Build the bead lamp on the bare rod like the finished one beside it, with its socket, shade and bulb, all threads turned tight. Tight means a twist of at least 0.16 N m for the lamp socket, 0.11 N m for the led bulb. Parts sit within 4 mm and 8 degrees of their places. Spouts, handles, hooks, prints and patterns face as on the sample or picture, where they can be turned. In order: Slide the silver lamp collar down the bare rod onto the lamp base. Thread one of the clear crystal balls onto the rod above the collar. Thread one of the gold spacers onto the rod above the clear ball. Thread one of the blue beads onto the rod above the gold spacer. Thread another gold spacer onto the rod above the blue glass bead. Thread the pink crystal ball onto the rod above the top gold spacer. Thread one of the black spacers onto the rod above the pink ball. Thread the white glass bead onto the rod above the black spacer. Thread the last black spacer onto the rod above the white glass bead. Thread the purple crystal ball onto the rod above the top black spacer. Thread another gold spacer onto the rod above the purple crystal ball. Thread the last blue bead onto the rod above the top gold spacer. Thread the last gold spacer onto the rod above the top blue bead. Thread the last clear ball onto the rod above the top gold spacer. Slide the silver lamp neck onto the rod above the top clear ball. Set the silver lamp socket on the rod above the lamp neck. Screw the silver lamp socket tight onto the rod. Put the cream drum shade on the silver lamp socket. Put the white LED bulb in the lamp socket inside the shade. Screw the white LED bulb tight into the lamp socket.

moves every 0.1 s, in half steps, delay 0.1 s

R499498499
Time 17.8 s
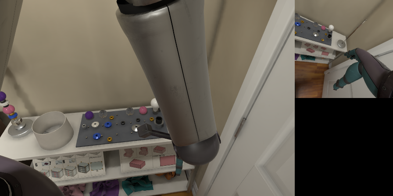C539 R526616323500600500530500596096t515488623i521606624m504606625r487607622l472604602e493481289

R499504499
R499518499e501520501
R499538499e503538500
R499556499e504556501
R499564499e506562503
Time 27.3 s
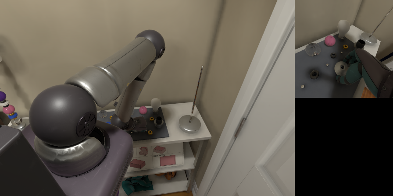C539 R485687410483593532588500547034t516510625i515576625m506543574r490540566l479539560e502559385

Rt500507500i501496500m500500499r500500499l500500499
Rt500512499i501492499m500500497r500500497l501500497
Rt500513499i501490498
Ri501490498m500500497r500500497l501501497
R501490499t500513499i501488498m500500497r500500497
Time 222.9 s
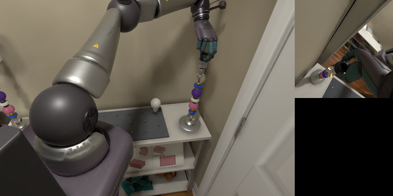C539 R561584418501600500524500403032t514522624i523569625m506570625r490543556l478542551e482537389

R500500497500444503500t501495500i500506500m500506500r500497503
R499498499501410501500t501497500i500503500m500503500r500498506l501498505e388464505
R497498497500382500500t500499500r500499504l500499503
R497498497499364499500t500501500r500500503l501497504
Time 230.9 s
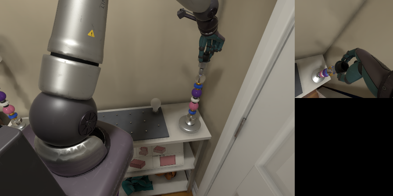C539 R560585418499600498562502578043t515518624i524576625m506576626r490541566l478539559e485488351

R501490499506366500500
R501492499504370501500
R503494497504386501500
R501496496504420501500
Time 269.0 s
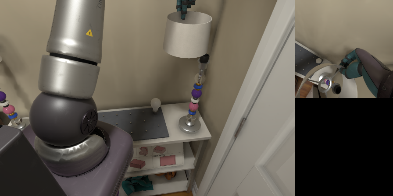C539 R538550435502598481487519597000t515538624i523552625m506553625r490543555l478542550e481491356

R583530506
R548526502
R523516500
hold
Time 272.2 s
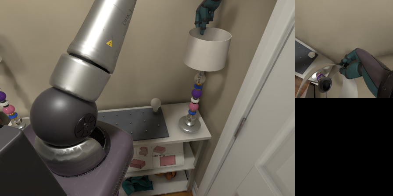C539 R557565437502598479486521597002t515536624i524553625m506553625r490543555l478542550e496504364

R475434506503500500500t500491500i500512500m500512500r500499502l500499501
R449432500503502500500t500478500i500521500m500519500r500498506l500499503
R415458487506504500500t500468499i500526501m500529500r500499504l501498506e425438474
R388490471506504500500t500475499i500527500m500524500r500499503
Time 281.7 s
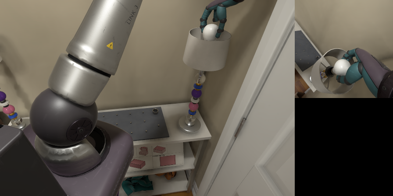C539 R561559417499600500452500588051t516512624i524578625m506578625r490543556l478542550e503496349

hold
hold
R496510501
R494520506
R494530506
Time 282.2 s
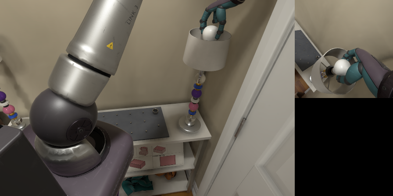C539 R561560417500600500452500588051t516512624i524578625m506578625r490543556l478542550e503496350

R496530504
R497528500
R497524497
hold
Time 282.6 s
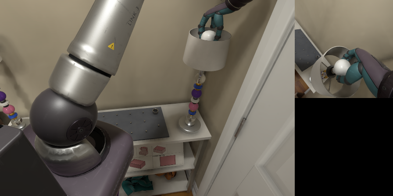C539 R560566418500600500452500588051t516512624i524578625m506578625r490543556l478542550e503497351

R500508497t500516498
hold
hold
R500500500500526500500
R500502500500554500500
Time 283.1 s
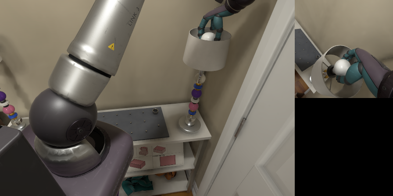C539 R560567418500600500452500588051t516512624i524578625m506578625r490543556l478542550e503497350

R500500500500592500500
R500502500500618500500e398444487
R501502499499636499500
R500502497499642499500
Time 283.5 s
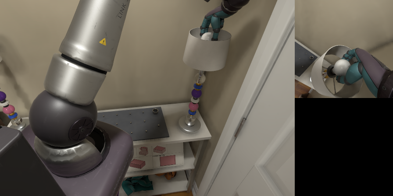C539 R560567418499600500489500599051t516511624i524577625m506577625r490543556l478542550e495491348

R500502497500642500500i499495500
R503502497501638499500e370510563
R503502497501636499500
R503500497500634497500
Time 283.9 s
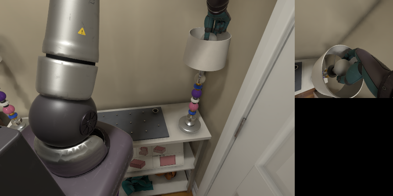C539 R560567418498600499568502574050t514512624i524577625m506577625r490543556l478542550e470488356

R503498497500636497500e378616635
R501496496499640496500
R500496497499644496500
R500496497499646496500
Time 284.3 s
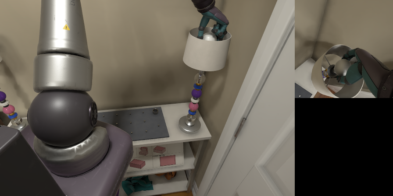C539 R561568418498600500598502518050t514512624i524577625m506577625r490543556l478542550e457501371

R500496497499646496500
R500498494499648499500
R500498494499636499500t504515499i500493499m500492498
R500498494497618500500
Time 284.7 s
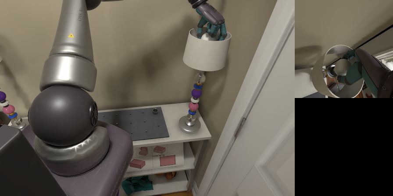C539 R561567418500600501576501435050t513513624i524578626m506579626r490543556l478542550e465525387

R500498494497584500500
hold
R499496496500522500500
hold
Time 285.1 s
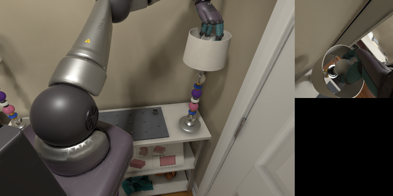C539 R560568417500600500542500409050t514513624i524578625m506578626r490543556l478542550e477530388

hold
hold
Rt501510499i499495499m500494498
R500498497500498500500t500503500i500499500m500498500
R500498497500496500500t500499500i500501500m500501500
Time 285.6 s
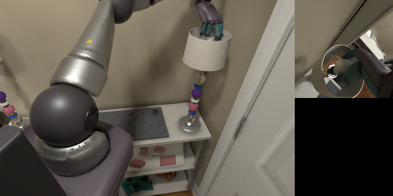C539 R560568417500600500539500408050t515513624i524578625m506579626r490543556l478542550e478530388

R500498497500492500500t500497500i500503500m500503500e493506504
R500498497500472500500t500495500i500506500m500506500
R501500499500446500500t500492500i500509500m500509500r500500503l500499501
R501498499500410500500t500495500m500506500r500498506l500499504
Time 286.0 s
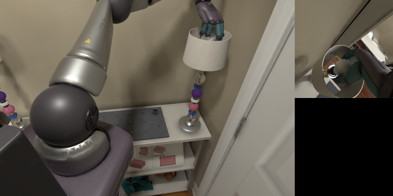C539 R561568418500600501550501413063t515507624i524585626m506585626r490543557l478542551e473529388

R500498497500382500500t500498500i499503500r500496505l501498507e380440480
R500496497500364497500r500498505
R500498497500356497500t500501500r500499504l500500502
R500500497500354497500r500501503l500500502
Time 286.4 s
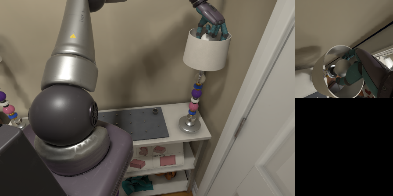C539 R561567418499600501593502464068t515505624i523588626m506588626r490540564l479540557e456517383

R500502497500354497500r500500502
R499502499501358499500
R500500500503362497500l500499501e595372363
R499496501503364497500
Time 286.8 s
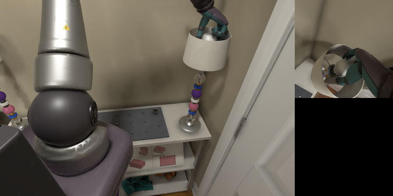C539 R561568418498600499591503540068t515505624i523588626m506588626r490540566l479540559e462494365

R499492501504366496500
R499488501506362497500e628466410
R497488500506358497500
R497490500506354500500
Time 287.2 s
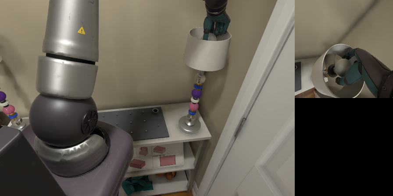C539 R560568418499600498549502587068t515506624i523588626m506588626r490540566l478539559e477487351

R497492500506354500500
R499494499504364501500
R499494496504384501500
R500496494503416503500
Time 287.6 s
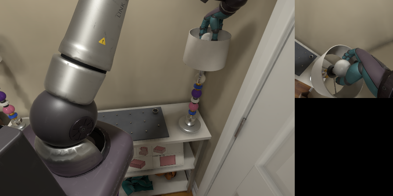C539 R560568419501600499466501594068t515506624i523588626m506588626r490540566l478539559e500494349

R499496493503452503500
R499496496501478501500
hold
hold
